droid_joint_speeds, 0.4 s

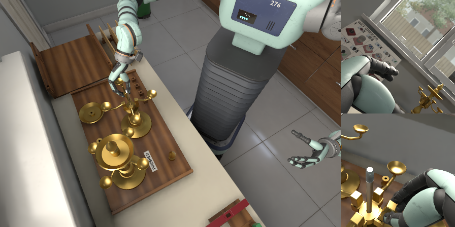R joints 35 66 -28 111 71 -81 113, 527 -288 218, 16 47 -87, 82 -55 -15, 6, tips 13 28 104, 17 48 105, 4 46 106. L joints -2 74 -25 106 20 42 108, 415 291 250, 17 -98 9, -98 -18 -9, 81, tips 13 10 103, 18 -89 104, 3 -89 105. Torso joints 284. Camera 807 70 829, -43 -24 -87, -53 85 2

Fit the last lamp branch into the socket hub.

[0.07, -0.04, -0.10, 0.02, -0.14, -0.08, -0.14, 1.00, 0.000, 0.000, 0.000, 0.000, 0.000, 0.000, 0.000, 0.000, 0.000, 0.00, 0.00, 0.00, 0.00, 0.00, 0.00, 0.00, 0.00, 0.000, 0.000, 0.000, 0.000, 0.000, 0.000, 0.000, 0.000, 0.000, 0.000]
